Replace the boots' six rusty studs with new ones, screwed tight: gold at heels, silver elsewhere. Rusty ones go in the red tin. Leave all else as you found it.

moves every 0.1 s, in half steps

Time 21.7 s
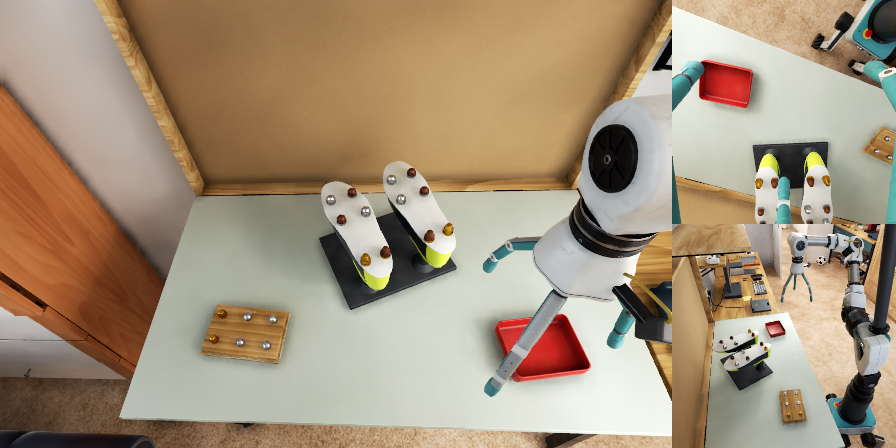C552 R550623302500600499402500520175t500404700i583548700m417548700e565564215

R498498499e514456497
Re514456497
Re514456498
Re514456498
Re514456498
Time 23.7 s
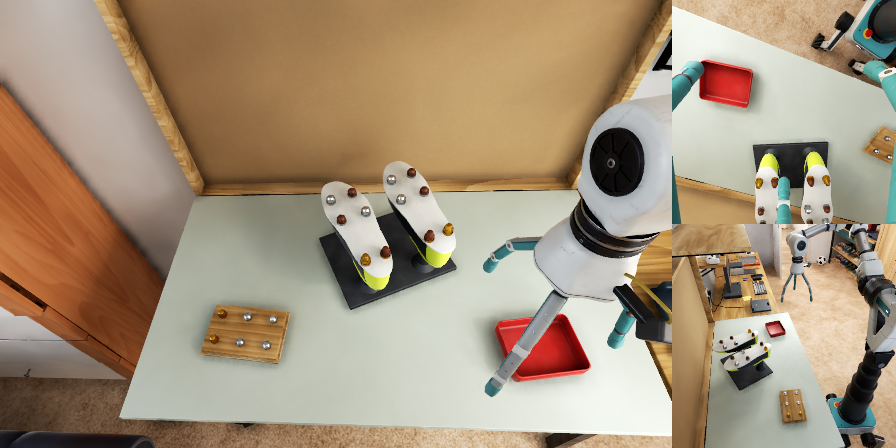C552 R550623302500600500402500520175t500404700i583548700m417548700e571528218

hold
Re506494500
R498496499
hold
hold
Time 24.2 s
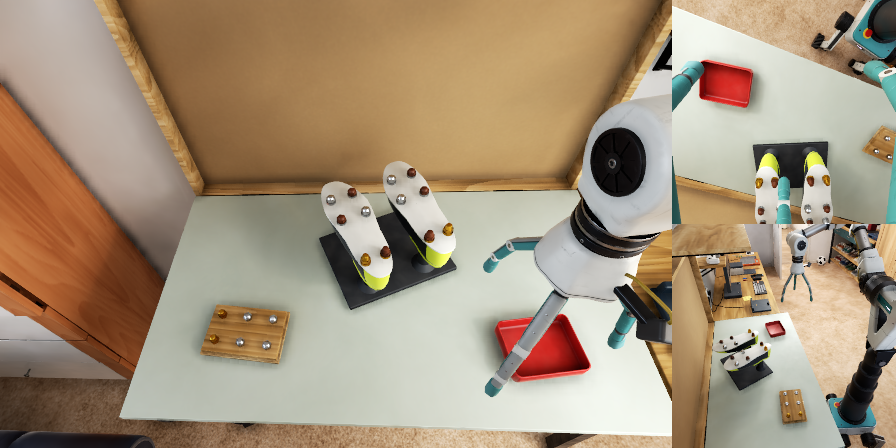C552 R550623302500600500402500520175t500404700i583548700m417548700e572526218

hold
Re512514497
R496496499e530540496
Re549570498
Re560592499
Re560600501
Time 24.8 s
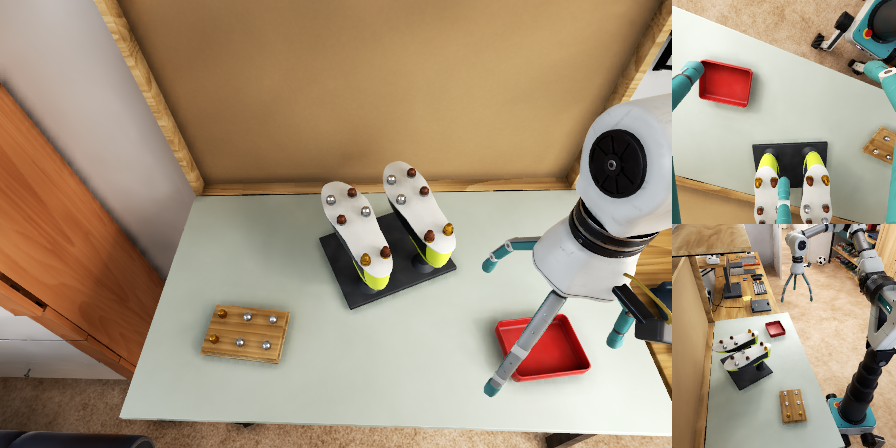C552 R550623302500600500402500520175t500404700i583548700m417548700e577533219

Re555602507
Re549598506
Re542594510
Re535586510
Re529580509
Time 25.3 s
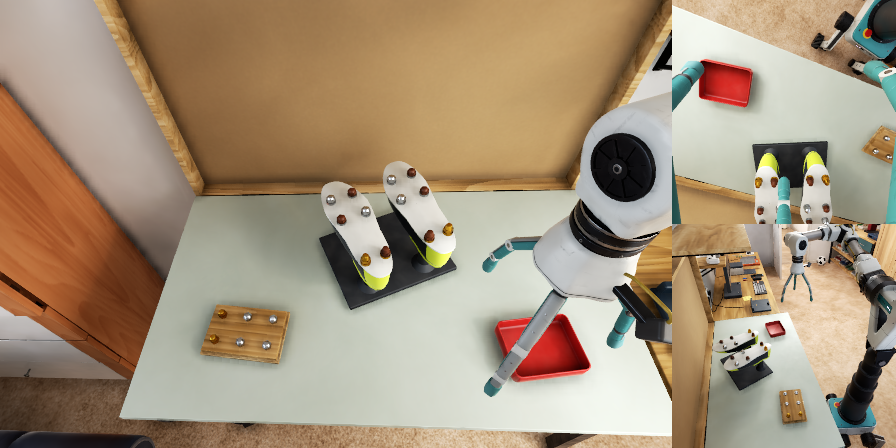C552 R550623302500600500402500520175t500404700i583548700m417548700e586551221

Re523572511
Re519564510
Re517560508
Re515556509
Re512552507
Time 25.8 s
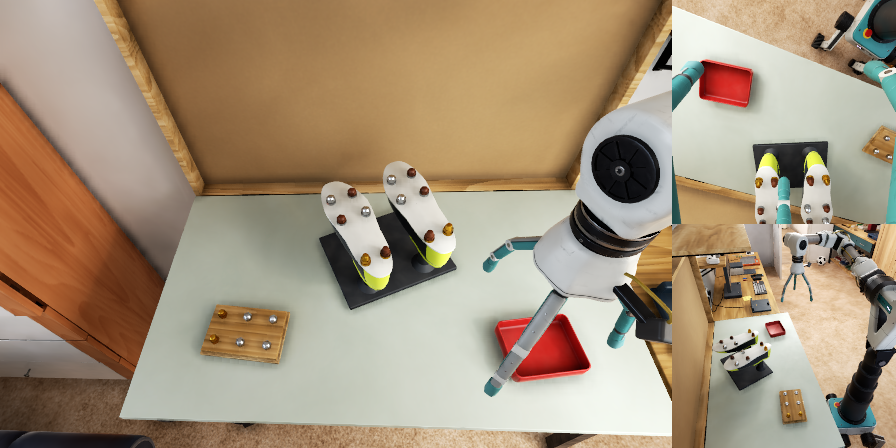C552 R550623302500600500402500520175t500404700i583548700m417548700e589562223

Re510548508
Re508546508
Re508544506
Re506540507
Re505536505
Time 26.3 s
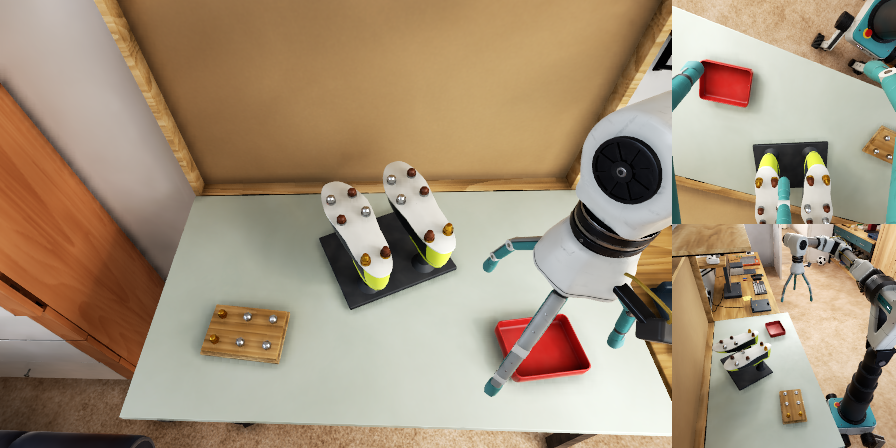C552 R550623302500600500402500520175t500404700i583548700m417548700e591570226

Re505532503
Re504528501
hold
hold
hold
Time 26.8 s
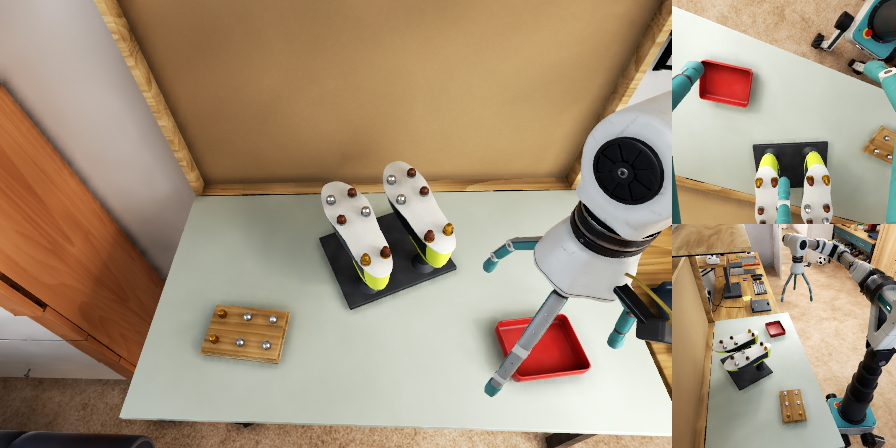C552 R550623302500600500402500520175t500404700i583548700m417548700e591574227

hold
hold
B500500501
B501499510
B503498525
B504497537
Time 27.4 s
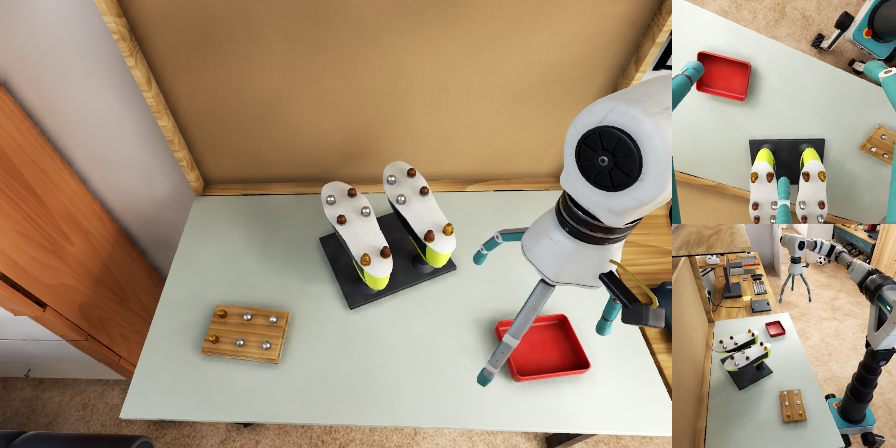C552 R547623307500600500401500515175t500404700i583548700m417548700e592574233

B504498536
B503499523
hold
B500500502
B500500502
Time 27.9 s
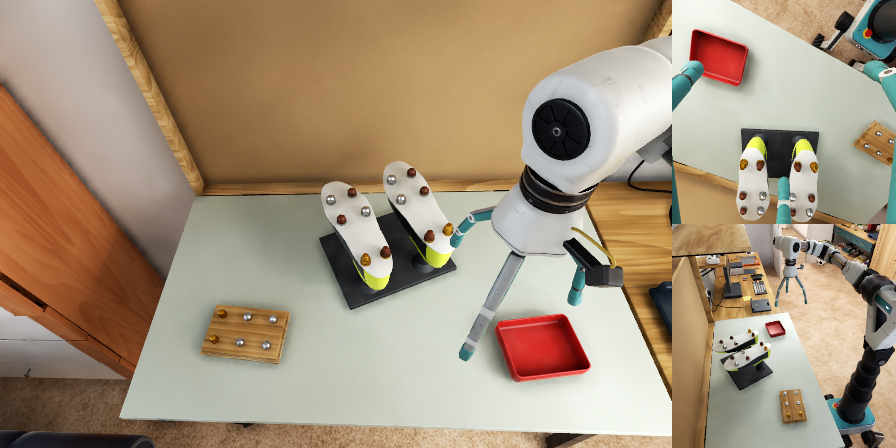C552 R543623314500600500400500509175t500404700i583548700m417548700e591574244

B500499504
B501499506
B501499508
B501499509
B501499511
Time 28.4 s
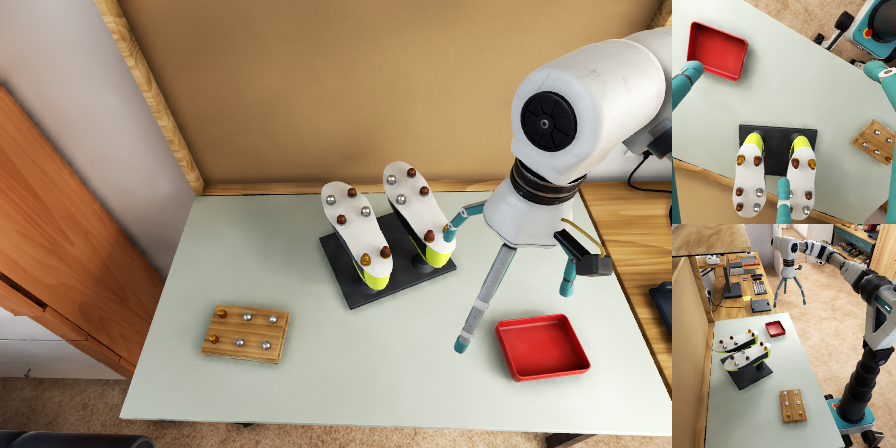C552 R541623317500600500400500507175t500404700i583548700m417548700e591574248

B501499512
B502499513
B502499514
B502499516
B502499517
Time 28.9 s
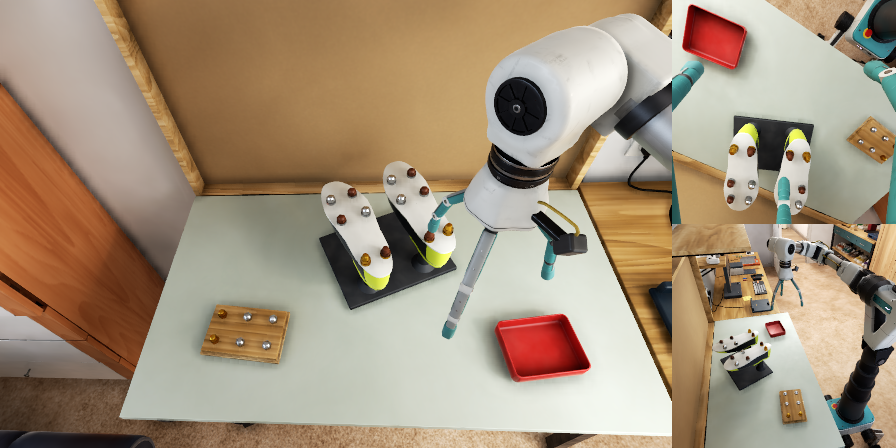C552 R537623322500600500400500502175t500404700i583548700m417548700e591574256

B502499517
B502499517
B502499518
B502499518
B502499518
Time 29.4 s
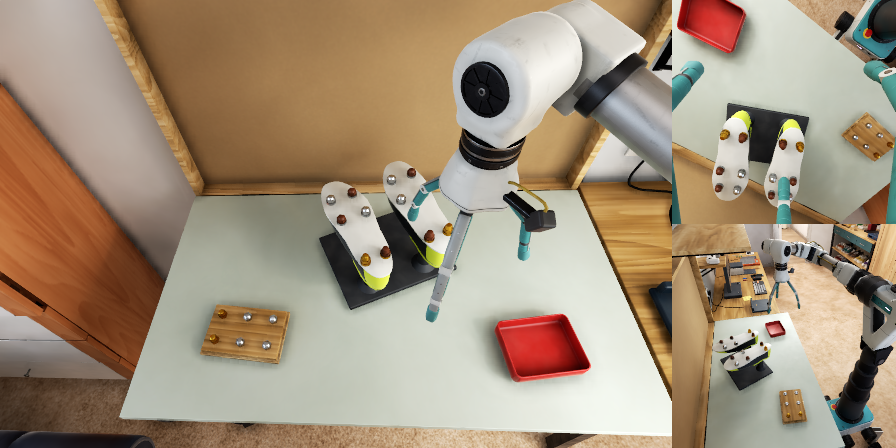C552 R531623329500600500400500495175t500404700i583548700m417548700e589574266

B502498518
B502498519
B502499518
B502499518
B502499517
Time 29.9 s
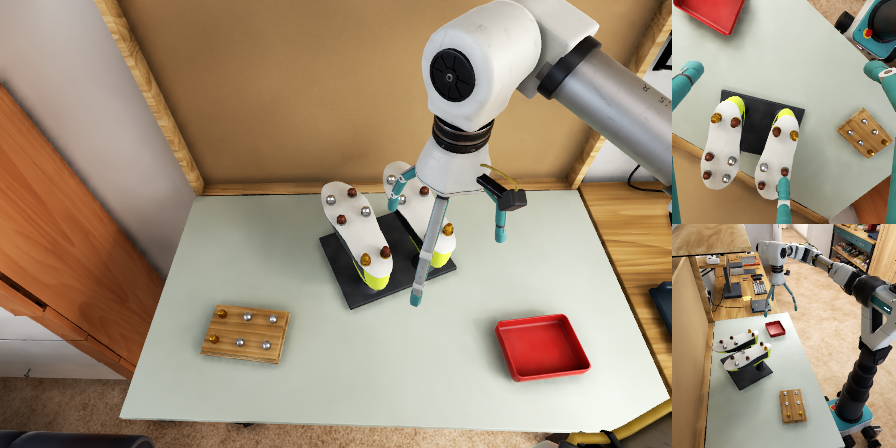C552 R525623335500600500401500489175t500404700i583548700m417548700e587574276

B502499517
B502499516
B502499515
B501499513
B501499512
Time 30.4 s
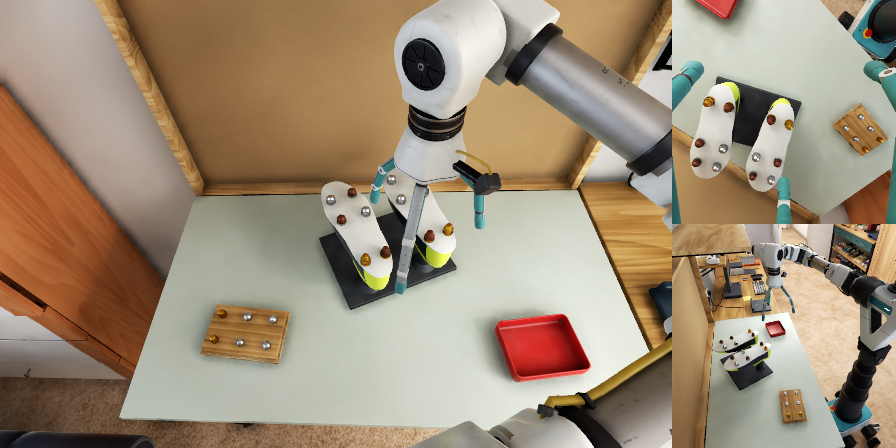C552 R519623340500600500401500483175t500404700i583548700m417548700e584574285

B501499512
B501499511
B501499509
B501499507
B501500505
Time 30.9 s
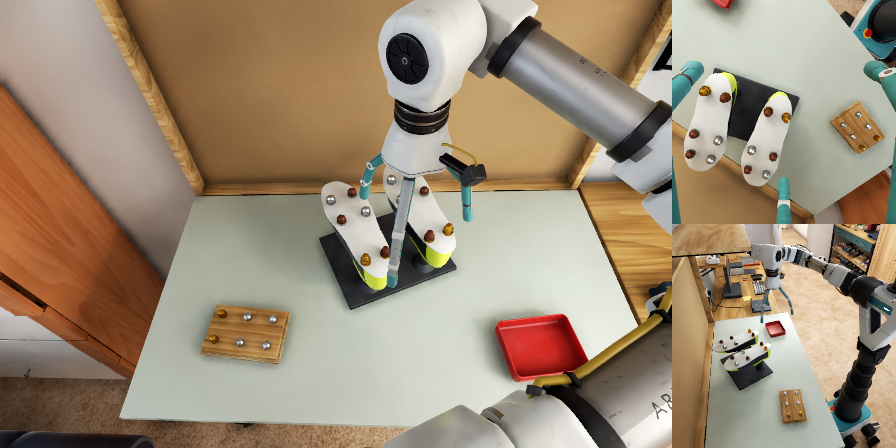C552 R516623343500600500402500480175t500404700i583548700m417548700e583574290

B501500504
hold
hold
hold
hold
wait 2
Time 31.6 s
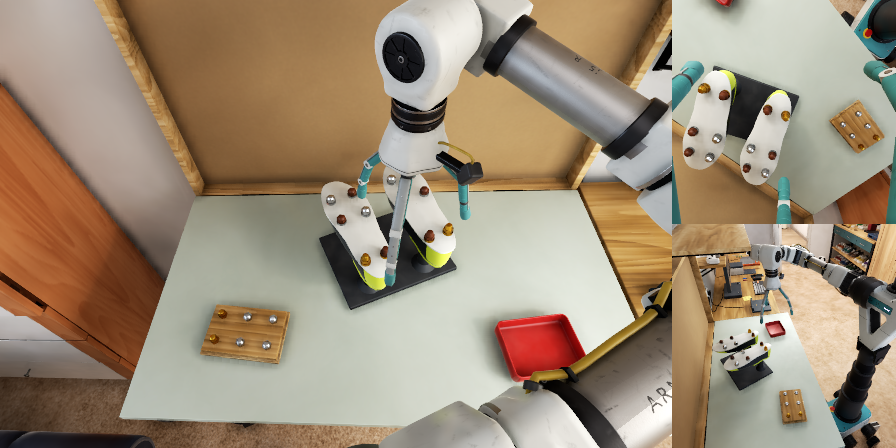C552 R515623343500600500402500480175t500404700i583548700m417548700e582574291

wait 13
R500508498t500506500i495497500m505497500
R500522500t500512500i490494500m510494500
R504548501t500512500i490494500m510494500e510508481
R505570505t500511500i491495500m509495500e511508479
R507584504t500511500i490495500m510495500e514508474
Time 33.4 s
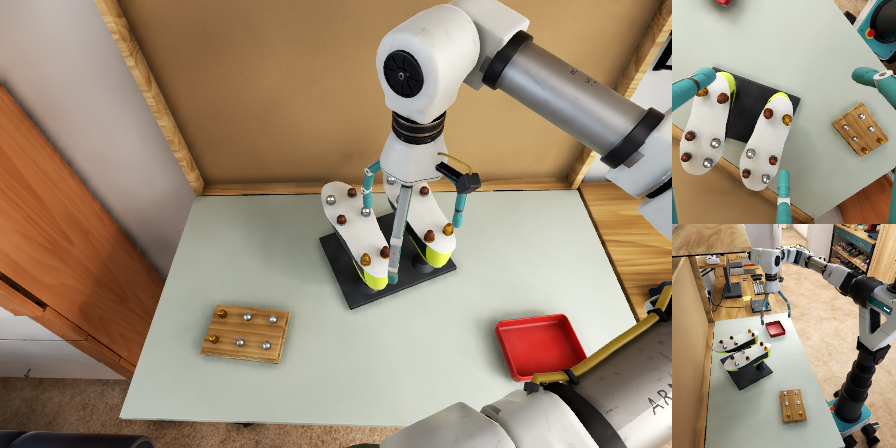C552 R516629344500600500402500480152t500418700i572541700m428541700e583575290

R507588504t500511500i490495500m510495500e512508476
R507576504t500511500i491495500m509495500e510508481
R505556503t500511500i491494500m509494500e509510485
R502532501t500511500i491494500m509494500e504504491
R500514498t500511500i490494500m510494500e504508493
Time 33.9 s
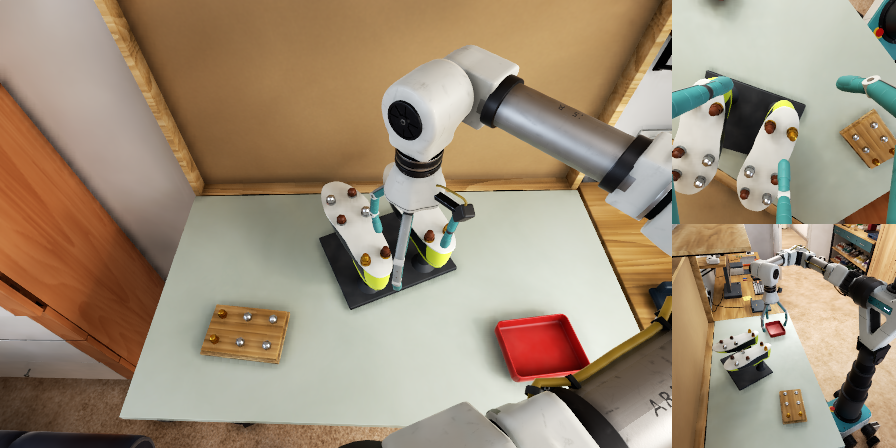C552 R517643345500600499402500480117t500436700i557533700m443533700e584576288

Rt500511500i490494500m510494500e504506493
Rt500511500i490494500m510494500
Rt500512500i490494500m510494500
Rt500512500i490494500m510494500
Rt500512500i490494500m510494500
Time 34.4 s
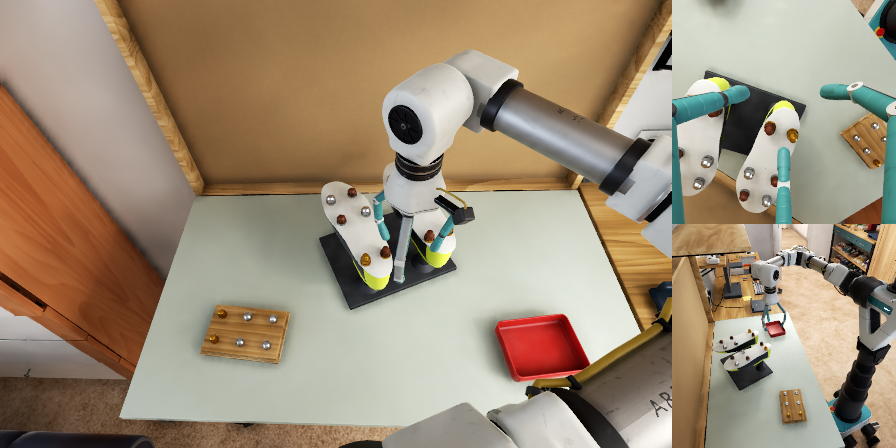C552 R517644345500600500402500480081t500455700i541524700m459524700e584576288

Rt500512500i489494500m511494500
R497496497t500512500i489494500m511494500
Rt500513500i489494500m511494500
Rt500513500i489494500m511494500
R497496497t500506500i489494500m511494500
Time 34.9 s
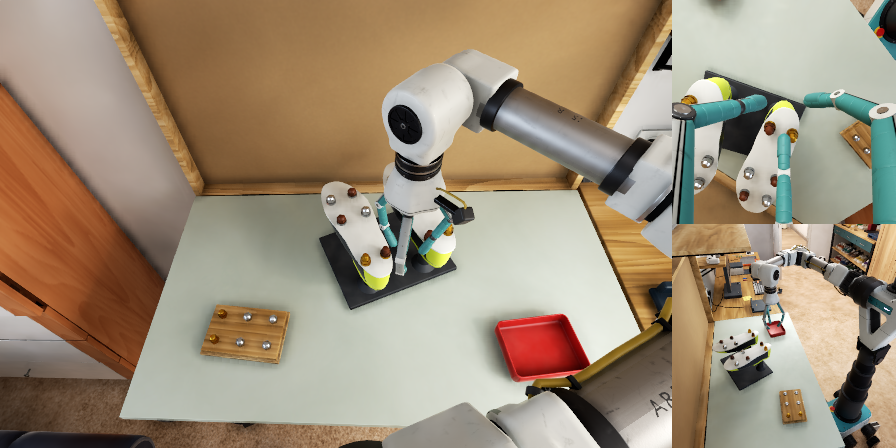C552 R517644345500600500402500480042t500475700i525514700m475514700e584576288

R497496497t500506500i495497500m505497500
Ri495497500m505497500
Rt500512497i488493496m512493496
Rt500501500i498499500m502499500
hold
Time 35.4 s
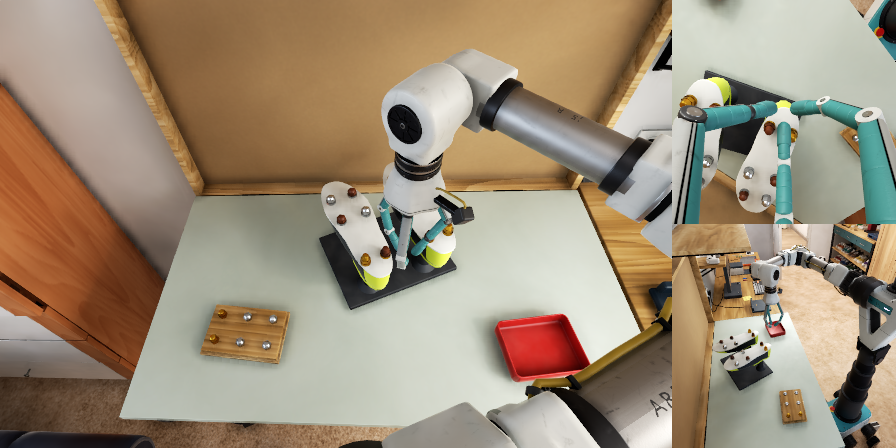C552 R517643345500600500402500480014t500486698i511507698m489507698e584576288

hold
R501498498500502500500
R504496499
R508496500500506500500
R511496501502506500500
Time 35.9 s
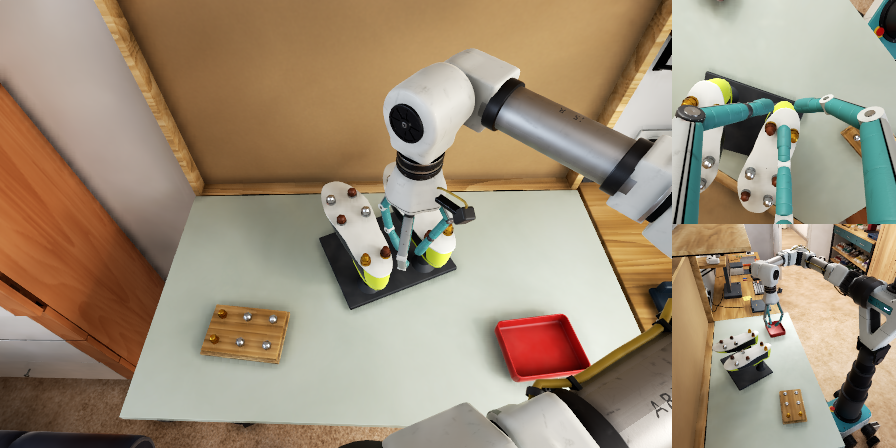C552 R518643345500600500402500481025t500481700i516510700m483510700e584576287

R515496500501508498500e506496484
R517496502501510498500
R519494501501512498500
R521494503500512500500
R526496504500514500500e507502480
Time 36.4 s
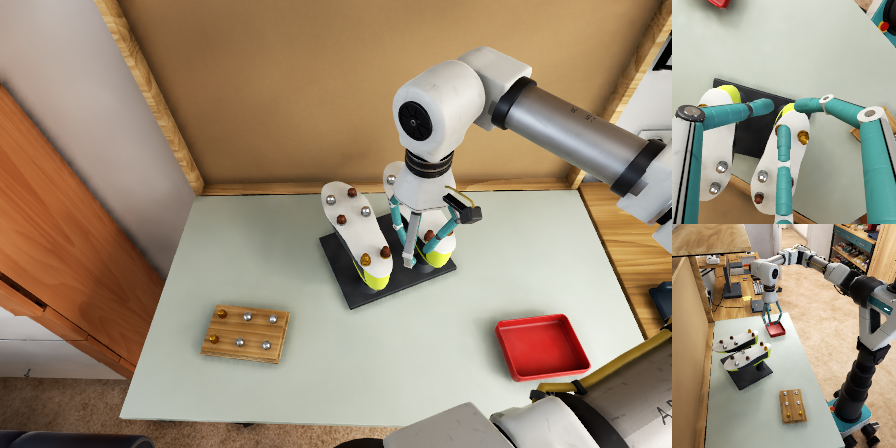C552 R522643346501600500401501487025t500481700i516510700m483510700e585576285

R528496503500516500500e509504479
R528496503502516500500e510502475
R530496503502518500500e509506477
R530498503502518500500e511512477
R532498502500520500500e510510475
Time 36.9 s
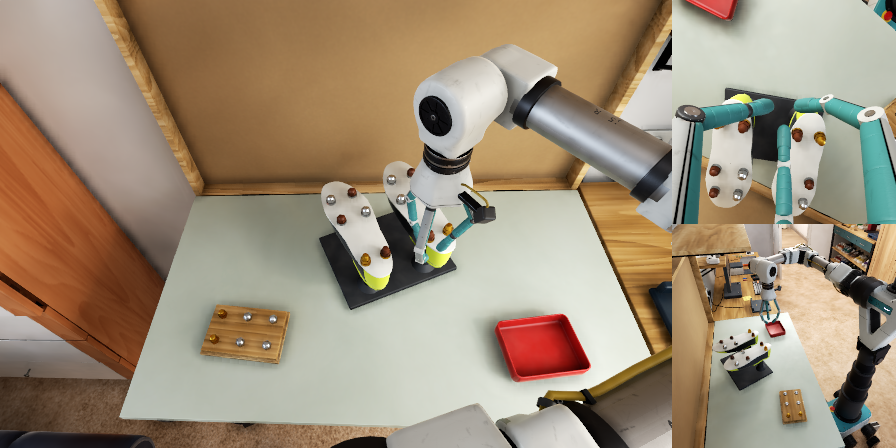C552 R528643347501600501400501498025t500481700i516510700m483510700e587576281

R532500502500520502500e509516477
R532502504500522502500e509516477
R530504503500522502500e509520477
R528506503500522502500e509524479
R526506504499522504500e505524480
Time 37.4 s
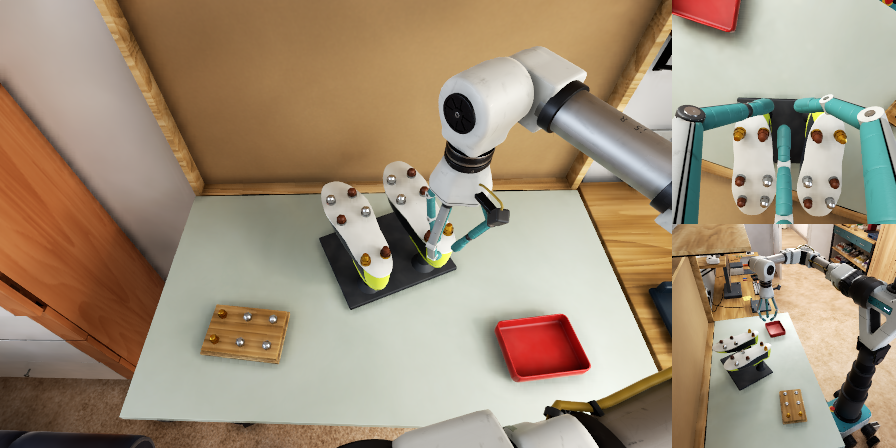C552 R534644348499600501401499513025t500481700i516510700m483510700e588578278

R524508504499522504500e506528484
R522508505499520504500e505528486
R518510506499520504500e506532490
R514512507499520504500e504530491
R512514507498520507500e502532493
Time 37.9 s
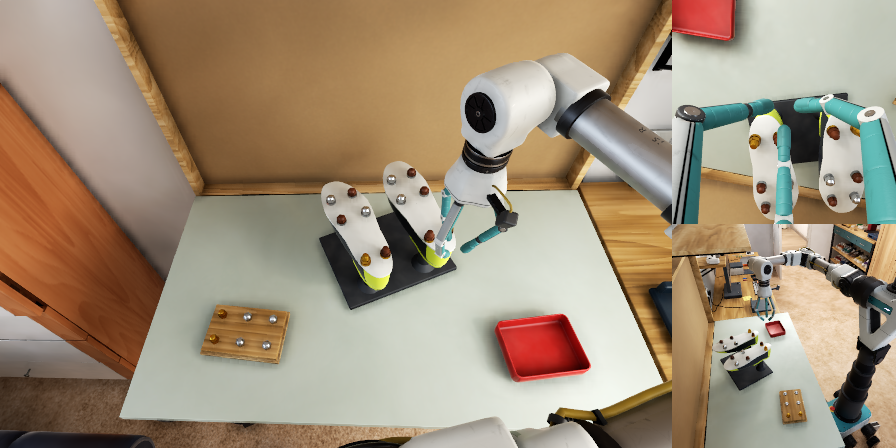C552 R538646350496600500404496527025t500481700i516510700m483510700e589582275

R508514508498520507500e503522495
R505514511498518507500e500506498
R499514513499518504500
R495514514499516504500
R493514514499516504500e491432506
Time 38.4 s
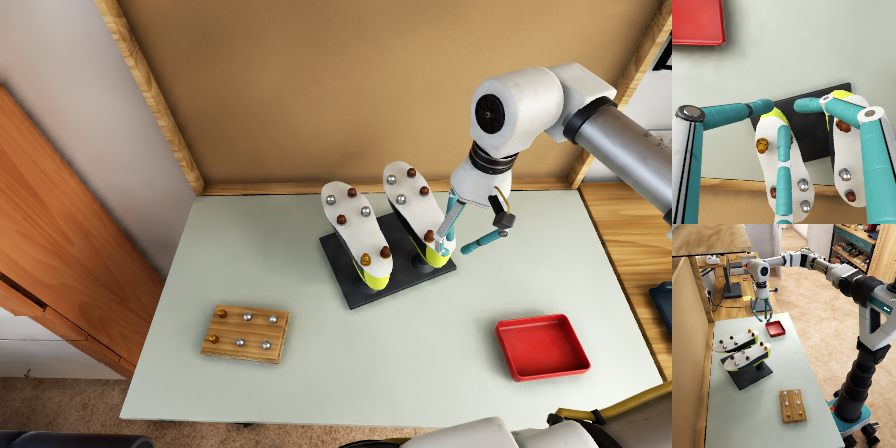C552 R539649352492600499408493539025t500481700i516510700m483510700e589582275

R492514517497514505500e493588520
R490510517497514505500e493590520
R485508520497514505500e493616529
R471500532497512505500e485600545
R458508539496510501500e478572561
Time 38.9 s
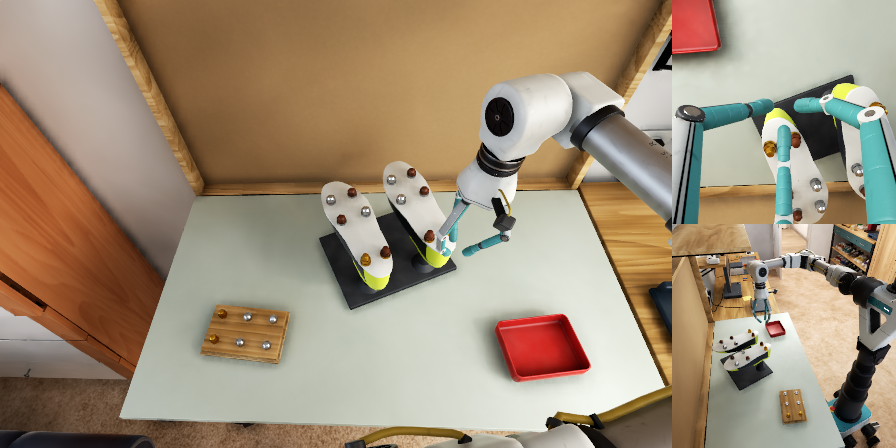C552 R540652353488599499412490547025t500481700i517510700m483510700e590586275

R456504544498508499500e477548562
R461498541497508497500e477524557
R470494535499508496500e481508546
R480492526499508496500e486494535
R485494522499508496500e490492525
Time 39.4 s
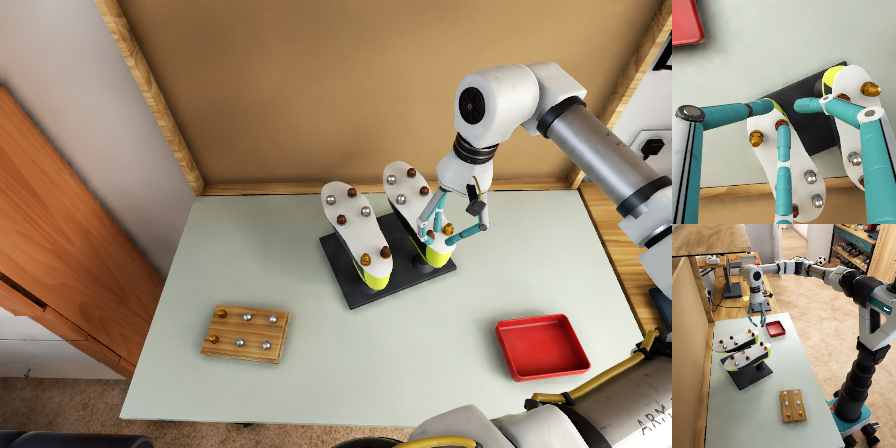C552 R534653361489599497415492552025t500481700i517510700m483510700e585593286

R487490522501508496500e490486525
R489490521501506496500e489490523
R491488521501506496500e491488521
R493488520501506496500e491486521
R495486520500506494500e491482521
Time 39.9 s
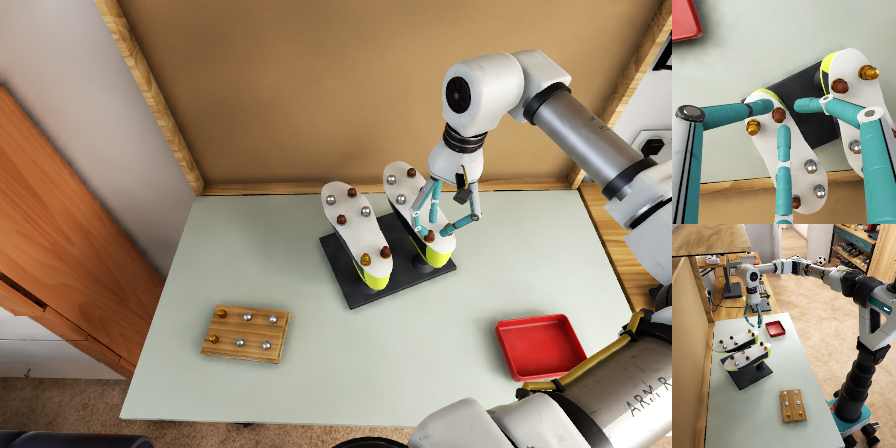C552 R532652365492600498417494556025t500481700i517510700m483510700e583590291

R494484518500506494500e492480518
R496484516502506493500e492480517
R500484515502506493500e495482512
R502484514502506493500e493488512
R501484512e496484509
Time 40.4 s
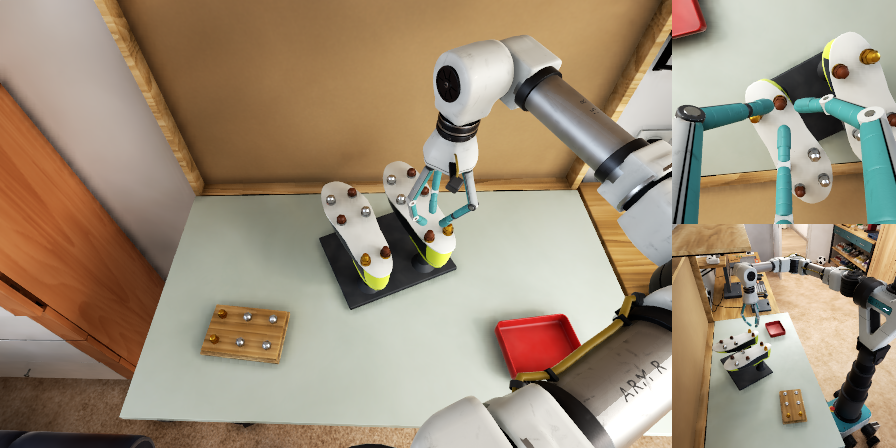C552 R533649369496600499420497559025t500481700i517510700m483510700e581587294

R501486510501504496500
R500486508501504496500
R502488508501504496500
R501488506501504496500e499488504
R501490504
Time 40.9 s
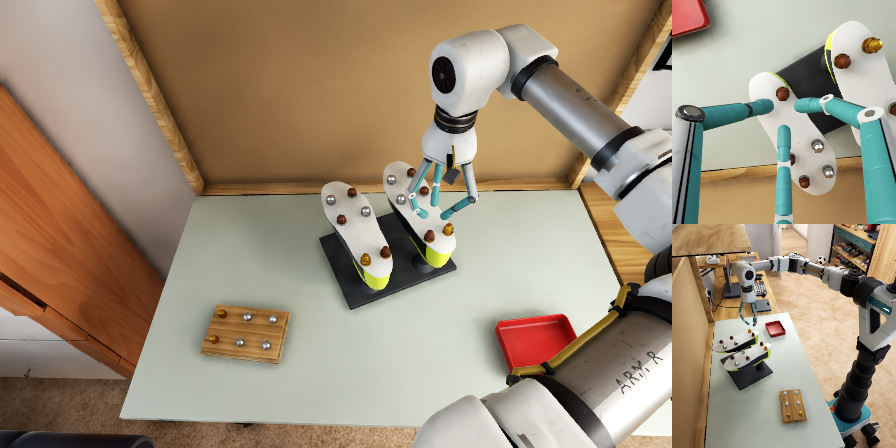C552 R533647371499600499421499562025t500481700i517510700m483510700e580585296

R500490502501502498500
hold
hold
hold
R498510499
R498524499
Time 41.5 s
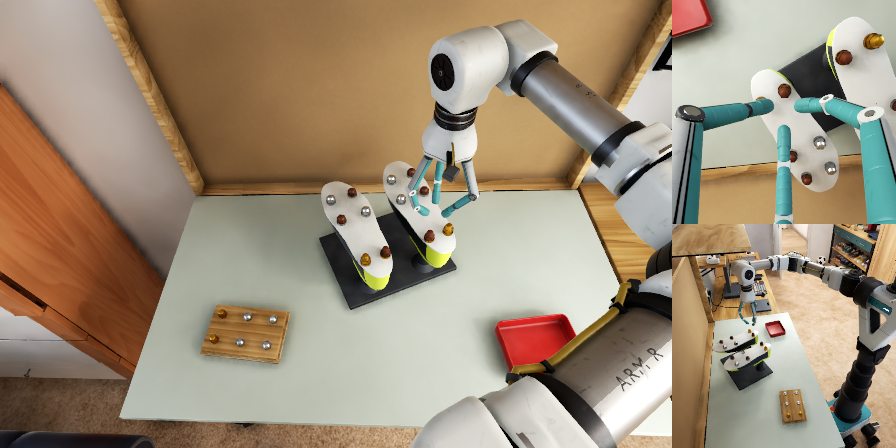C552 R534647372500600500422500562025t500481700i517510700m483510700e580583297

R498548499
R500566498
R499566496
R499554496
R497532497
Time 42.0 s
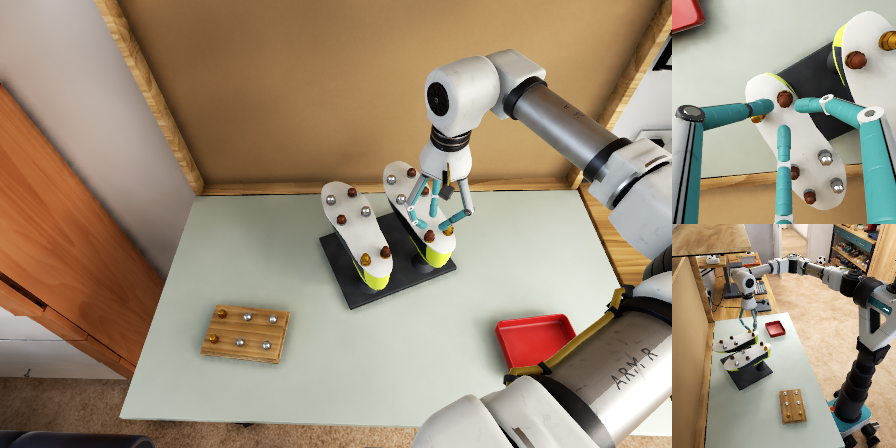C552 R534658372500600500422500562025t500481700i517510700m483510700e580586296

hold
R498504499
hold
hold
hold
R497508497
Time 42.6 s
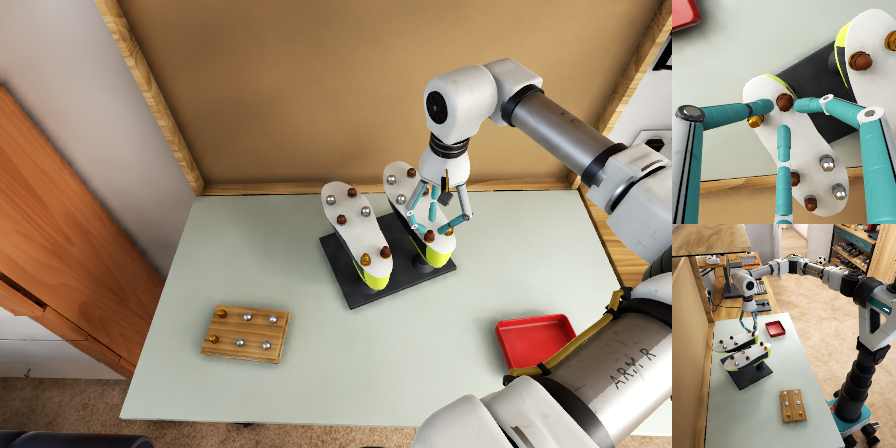C552 R534660372500600500422500562025t500481700i517510700m483510700e580587296

R497518497
R497530497
R497536497
R499534496
R499526496
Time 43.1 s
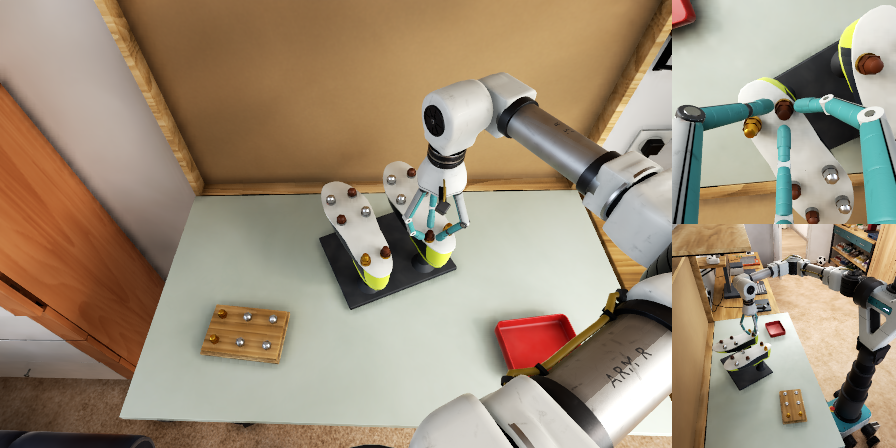C552 R534666372500600500422500562025t500481700i517510700m483510700e580588296

R499516496
hold
hold
Rt500504500i497498500m503498500
Rt500506500i495497500m505497500
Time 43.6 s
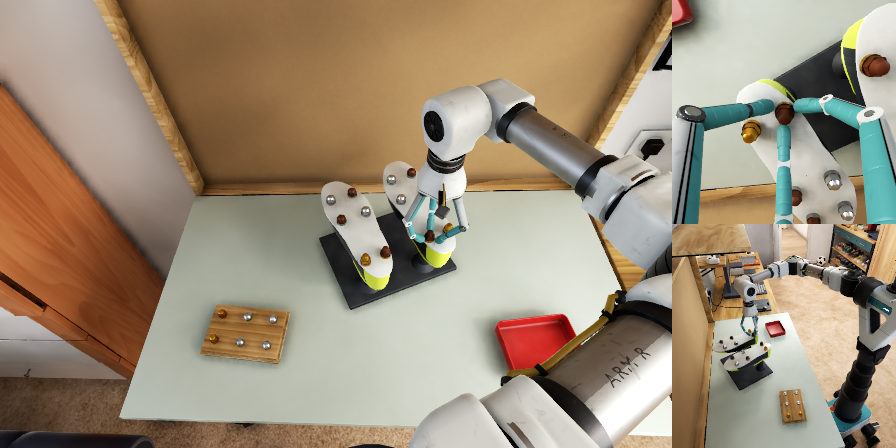C552 R534668372500600500422500562022t500483700i515509700m485509700e580588296

hold
Rt500506500i495497500m505497500
Rt500501500i499500500m505497500
Rt500505498i494496497m506496497
Rt500512495i484491493m515491493
Rt500515494i481489492m517490492
R498496499500498500500
R498496499500488500500t500514495m518490492
